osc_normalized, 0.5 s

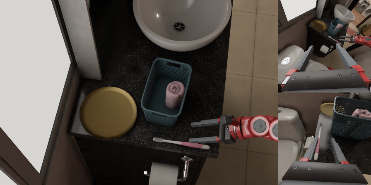R 485 -368 53, 82 1 -57, 2 -100 1, 44. L 617 -14 261, 15 -81 -57, -79 -44 41, 80. Camera 558 140 1344, 9 -43 -90, -99 -17 -2

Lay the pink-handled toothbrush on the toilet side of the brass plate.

[0.018, 0.085, -0.069, -0.001, -0.001, -0.012, -0.10, 0.000, 0.000, 0.000, 0.000, 0.000, 0.000, -1.00]
